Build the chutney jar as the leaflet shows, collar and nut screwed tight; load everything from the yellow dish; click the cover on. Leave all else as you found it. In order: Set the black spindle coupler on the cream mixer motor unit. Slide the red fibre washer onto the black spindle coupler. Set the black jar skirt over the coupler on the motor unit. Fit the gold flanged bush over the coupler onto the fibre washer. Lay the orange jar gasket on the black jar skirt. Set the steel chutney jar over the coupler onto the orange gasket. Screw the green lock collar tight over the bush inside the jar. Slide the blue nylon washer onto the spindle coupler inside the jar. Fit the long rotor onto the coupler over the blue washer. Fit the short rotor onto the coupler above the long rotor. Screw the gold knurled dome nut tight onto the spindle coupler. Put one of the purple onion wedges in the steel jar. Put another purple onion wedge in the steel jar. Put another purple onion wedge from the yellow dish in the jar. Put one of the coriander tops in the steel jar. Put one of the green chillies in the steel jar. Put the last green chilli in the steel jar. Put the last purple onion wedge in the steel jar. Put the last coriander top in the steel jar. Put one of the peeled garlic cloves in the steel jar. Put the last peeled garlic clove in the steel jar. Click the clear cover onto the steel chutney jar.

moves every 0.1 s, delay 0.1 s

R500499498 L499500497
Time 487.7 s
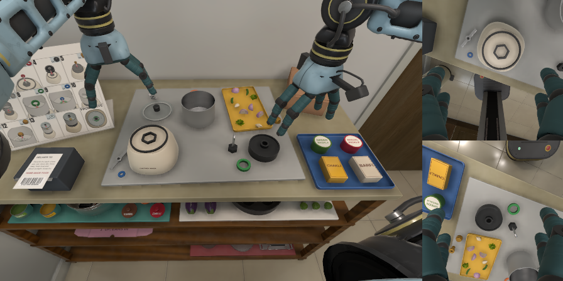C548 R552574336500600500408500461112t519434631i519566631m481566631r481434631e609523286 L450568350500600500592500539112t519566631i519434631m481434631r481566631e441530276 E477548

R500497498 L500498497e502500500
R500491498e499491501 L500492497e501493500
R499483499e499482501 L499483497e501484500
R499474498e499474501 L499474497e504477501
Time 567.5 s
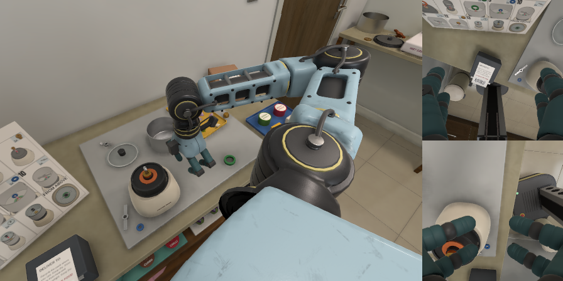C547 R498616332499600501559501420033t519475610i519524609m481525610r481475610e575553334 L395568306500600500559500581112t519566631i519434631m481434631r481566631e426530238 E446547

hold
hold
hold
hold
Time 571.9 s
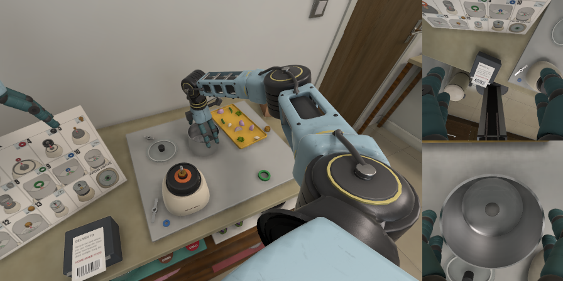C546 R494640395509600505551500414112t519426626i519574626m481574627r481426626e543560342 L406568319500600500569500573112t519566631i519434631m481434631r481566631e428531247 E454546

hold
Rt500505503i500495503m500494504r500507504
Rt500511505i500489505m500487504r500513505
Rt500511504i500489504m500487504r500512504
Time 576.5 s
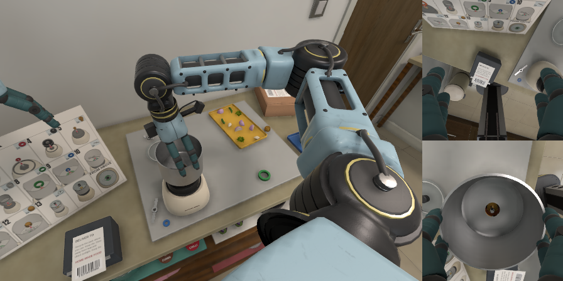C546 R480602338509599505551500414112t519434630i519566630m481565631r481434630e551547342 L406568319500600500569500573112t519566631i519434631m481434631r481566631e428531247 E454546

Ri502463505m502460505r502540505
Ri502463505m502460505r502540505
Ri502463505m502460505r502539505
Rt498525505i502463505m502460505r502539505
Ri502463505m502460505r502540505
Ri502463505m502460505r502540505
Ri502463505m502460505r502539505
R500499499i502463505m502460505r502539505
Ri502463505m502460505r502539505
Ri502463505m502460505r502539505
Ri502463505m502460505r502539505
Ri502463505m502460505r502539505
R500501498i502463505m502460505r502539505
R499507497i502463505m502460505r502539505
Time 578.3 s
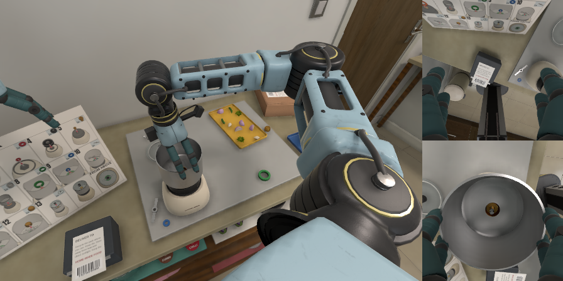C546 R479606338509599505551500414112t519434630i519566630m481565631r481434630e551549342 L406568319500600500569500573112t519566631i519434631m481434631r481566631e429531247 E454546

R500511498i502463505m502460505r502539505e499500500 Le501501501
R500510498i502463505m502460505r502539505
R500507499i502463505m502460505r502539505
Ri502463505m502460505r502539505
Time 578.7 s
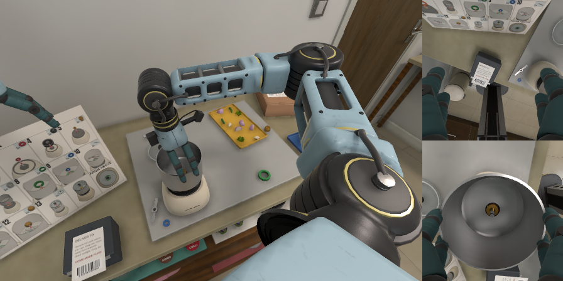C546 R479609338508600505551500414112t519434630i519566630m481565631r481434630e550549342 L406568319500600500569500573112t519566631i519434631m481434631r481566631e428531248 E454546

R501507500t499512504i501482505m501480505r501520505
Rt500501500i500499500m500501500r500501500
R501507500499500500500t500498500i500502500m500502500r500498500
Rt500496499i500503499m500503499r500496499
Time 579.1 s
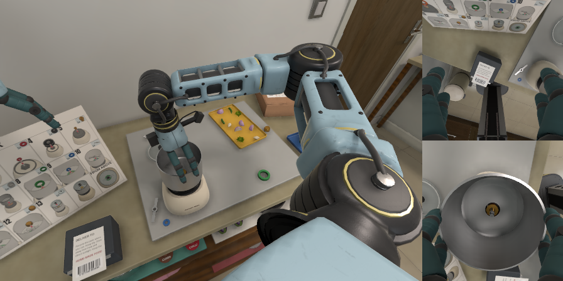C546 R479610339508599506551501414112t519433629i519569629m481568630r481433630e550549343 L406568319500600500569500573112t519566631i519434631m481434631r481566631e428531248 E454546

Rt500492496i500506497m500505496r500492496
Rt500494497i500505498m500504498r500494497
Rt500497498i500503498m500503498r500497498
R500498497t500501501
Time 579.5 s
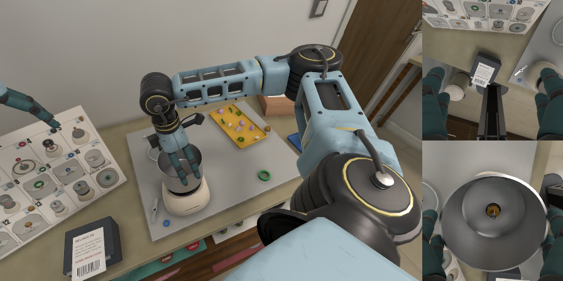C546 R480611338508600505551500414112t519425626i519574627m481573627r481426627e551549342 L406568319500600500569500573112t519566631i519434631m481434631r481566631e428530247 E454546

Ri500499500r500501500
Rm500499500
hold
hold
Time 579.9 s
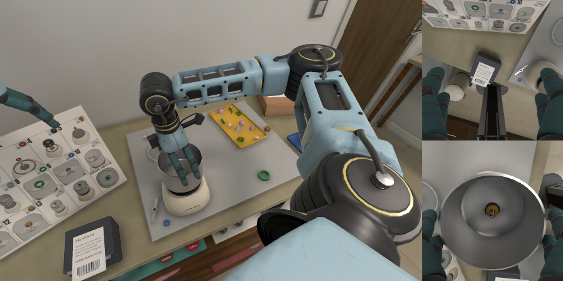C546 R479611338508600505551500414112t519427627i519574627m481573627r481427627e551549342 L406568319500600500569500573112t519566631i519434631m481434631r481566631e428531247 E454546

hold
R501492498t500508504i500495503m500496503r500505503
R503484499t500514503i500489504m500490504r500511504
R512476506t500513503i500489504m500490504r500511504
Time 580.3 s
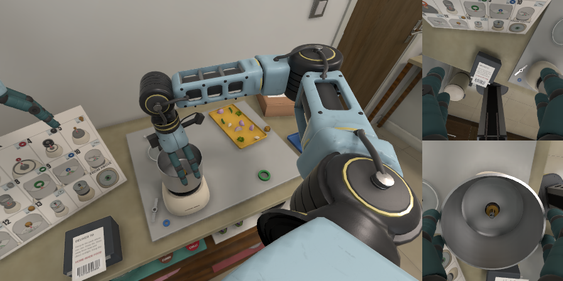C546 R480609338508600505551500414112t519433630i519569629m481569629r481431629e551549342 L406568319500600500569500573112t519566631i519434631m481434631r481566631e428531247 E454546

R525473513500500501500t499500500i500490502m500490502r500509502
R542477522499500501500t500493499i500485501m500497501r500503501
R555486528499500502500i500487500
R562503530499500502500i500488500
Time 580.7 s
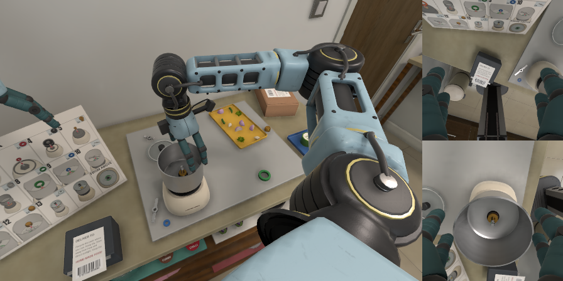C546 R490602344507600504551500414106t518432630i519554631m481563631r481438631e563548339 L406568319500600500569500573112t519566631i519434631m481434631r481566631e429531247 E454546

R564520529499500502500i500488500
R563533524499500501500i500488500
R563541520499500501500i500488500
R562544515499500501500i500488500
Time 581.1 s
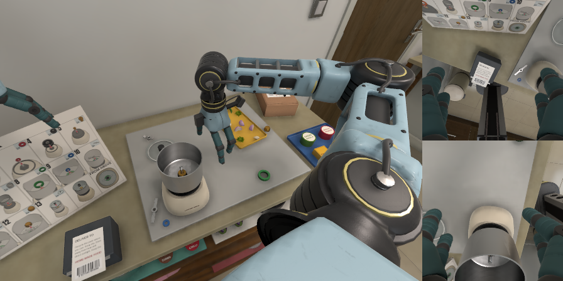C546 R509611353504600502551500414093t519431629i519540631m481564631r481437631e580552329 L406568319500600500569500573112t519566631i519434631m481434631r481566631e428531247 E454546

R563546512i500488500
R564546508500500501500i500488500e535504462
R565545505500500502500t500505502i500495499m500492502r500508502e532504462
R563544502499500502500t500516505i500483496m500475504r500524504
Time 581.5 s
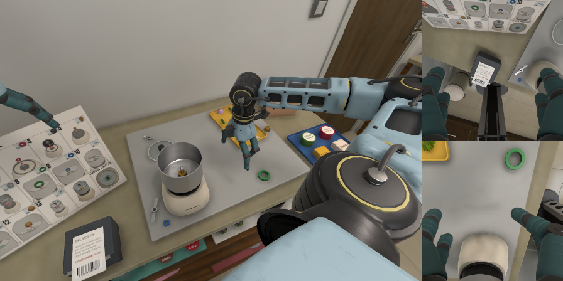C546 R529625357502600501551500414080t519432630i519528631m481562631r481439631e592554318 L406568319500600500569500573112t519566631i519434631m481434631r481566631e428531247 E454546

R560542499t500510501i500496500m500490500r500510500
R552539498500500501500t500510499m500493498r500506498
R542534498500500501500t500507498m500497497r500503497
R528528498t500510500m500492499r500508499
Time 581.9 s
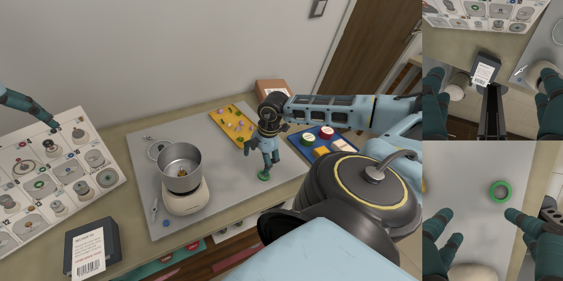C546 R546638357500600500551500414060t519447631i519523631m481548631r481452632e598553309 L406568319500600500569500573112t519566631i519434631m481434631r481566631e428531247 E454546

R517521498t500512500m500489500r500511500
R509513498t500512500m500488500r500512500
Rt500511500m500488500r500511500
R501502498t500511500m500488500r500512500
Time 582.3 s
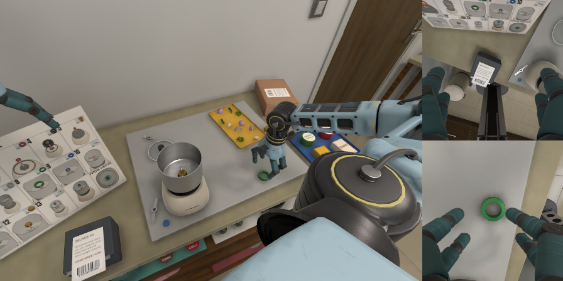C546 R550644357500600500551500414046t519461631i519524631m481535631r481465631e598553309 L406568319500600500569500573112t519566631i519434631m481434631r481566631e428531247 E454546

Rt500512500m500488500r500512500
Rt500512500m500495500r500506500
Rt500505499m500495499r500505499
Rt500502499i500497499m500496499r500504499
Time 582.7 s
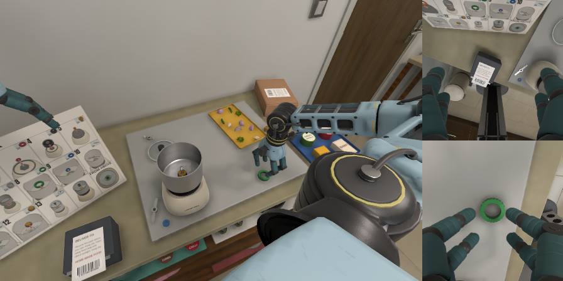C546 R550644357500600500551500414033t519474631i519524631m481526631r481474631e598553309 L406568319500600500569500573112t519566631i519434631m481434631r481566631e428531247 E454546

R500500499t500509497i500485495m500483495r500517495
R500507499t500504500i500495499m500495499r500505499
R501515499t500508498i500490497m500489497r500511497e496504506
R501521498t500497501i500508502m500507502r500492502
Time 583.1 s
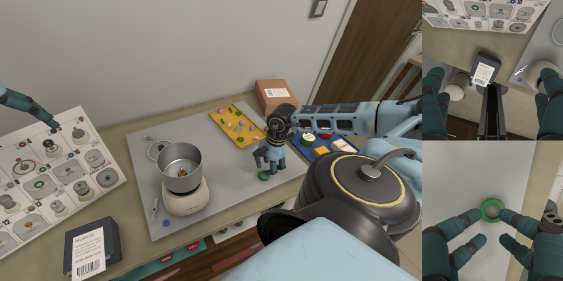C546 R550646357500600500551500414019t519480630i519515629m481516629r481484629e598553310 L406568319500600500569500573112t519566631i519434631m481434631r481566631e428531247 E454546

R501524498t500497501r500492502
R501522498
R501517498i500505501
R501510499i500502501
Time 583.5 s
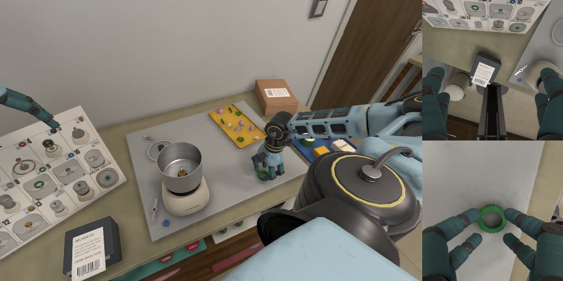C546 R550653357500600500551500414029t519477631i519522630m481522631r481477631e596554313 L406568319500600500569500573112t519566631i519434631m481434631r481566631e428531247 E454546

R500505498
hold
hold
hold
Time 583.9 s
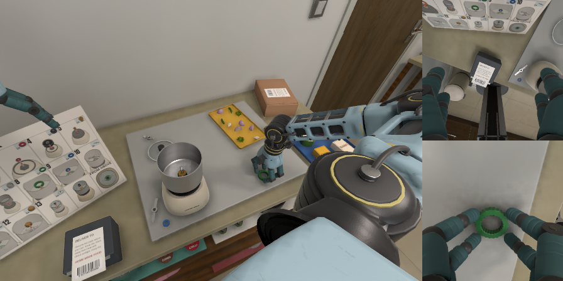C546 R550655357500600500551500414030t519477631i519523631m481523631r481477631e595554314 L406568319500600500569500573112t519566631i519434631m481434631r481566631e428531247 E454546

R500499499t500504500i500495500m500496500r500504500
hold
Rt500504500i500495500m500496500r500504500
Rt500504500i500495500m500499500r500504500
Rt500504500i500499500m500501500r500499500
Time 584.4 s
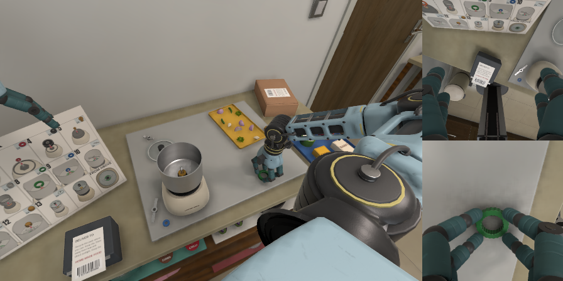C546 R550655357500600500551500414022t519481631i519519631m481520631r481480631e595554314 L406568319500600500569500573112t519566631i519434631m481434631r481566631e428531247 E454546

Rt500504500r500499500
Rt500505500
Rt500505500
Rt500505500
Rt500506500
